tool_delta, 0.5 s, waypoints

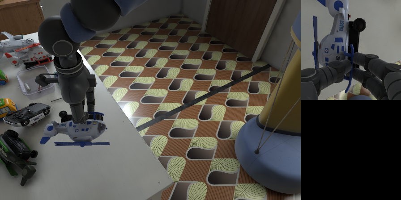R -183 466 412, -5 99 14, -5 -15 99, 0, tips 0 -9 176, 15 11 178, -15 10 178. Camera 1378, 1 71 71, 100 -2 0

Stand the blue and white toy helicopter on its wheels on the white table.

R469474492496521436501t500517491i500486494m500486494
